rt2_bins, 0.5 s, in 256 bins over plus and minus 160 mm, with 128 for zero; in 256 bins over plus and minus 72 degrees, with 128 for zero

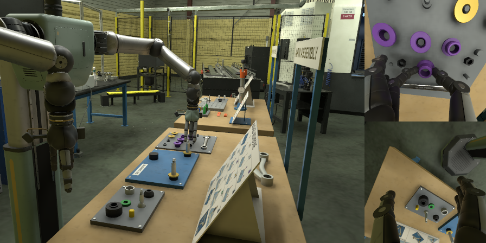R 375 -370 149, -1 0 -100, -71 71 1, 126, tips 0 -75 145, 23 74 147, 0 74 147, -23 74 147. L 495 480 42, -1 1 -100, -19 98 1, 25, tips 0 22 144, 23 -83 143, 0 -21 147, -23 -86 141. Base. Camera 908 -986 499, -29 92 -24, 95 31 3

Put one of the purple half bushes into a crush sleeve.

0 128 128 128 128 128 128 0 128 128 128 128 128 128 128 128 128 128 128 128 143 69 173 127 128 96 235 128 128 128 128 130 129 128 128 128 128 134 130 128 128 128
